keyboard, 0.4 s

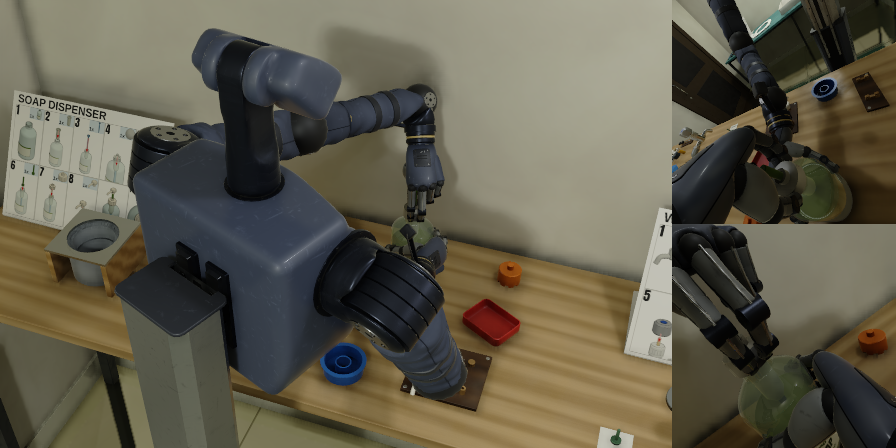R 151 1257 1452, -43 42 80, 88 0 47, 88, tips 15 -3 124, 21 103 125, 4 96 126, -13 98 122, -27 94 107. L 153 1163 1446, 0 100 0, -6 0 100, 36, tips 16 -20 124, 24 -71 125, 6 -72 125, -10 -43 56, -22 -42 51. Base. Camera 2201, 0 64 77, 100 1 0

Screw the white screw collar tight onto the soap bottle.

R> x15 L> x15 thumb -1 0 0
